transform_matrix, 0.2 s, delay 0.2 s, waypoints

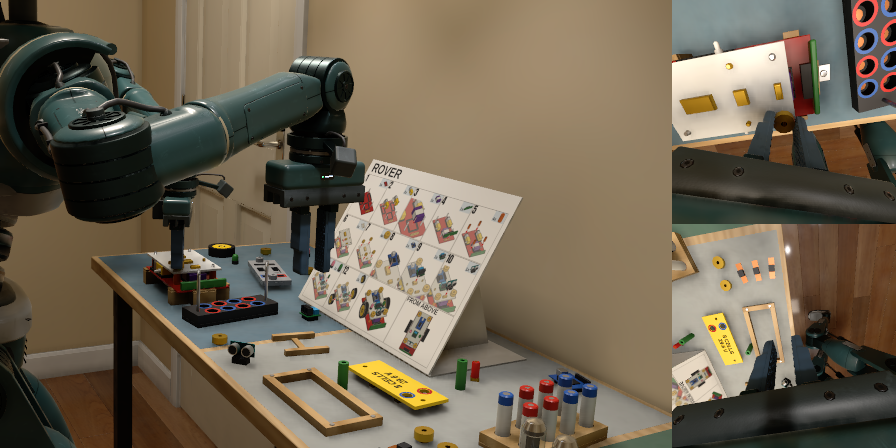R 279 -420 221, 0 0 -100, -100 -10 0, 19. L 317 174 76, -1 0 -100, -38 -93 0, 23. Base. Camera -180 -1287 471, 48 85 -20, 87 -48 5
right matrix: 0.096 -0.995 0.002 0.279 -0.995 -0.096 0.003 -0.420 -0.003 -0.002 -1.000 0.221; gripper: 0.019
left matrix: 0.927 -0.375 -0.006 0.317 -0.375 -0.927 0.002 0.174 -0.006 0.000 -1.000 0.076; gripper: 0.023
base: 0.000 0.000 0.000

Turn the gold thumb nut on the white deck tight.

right matrix: 0.097 -0.995 0.001 0.279 -0.995 -0.097 0.003 -0.420 -0.003 -0.002 -1.000 0.220
left matrix: 0.615 -0.788 -0.004 0.317 -0.788 -0.615 0.005 0.174 -0.006 0.000 -1.000 0.075; gripper: 0.013
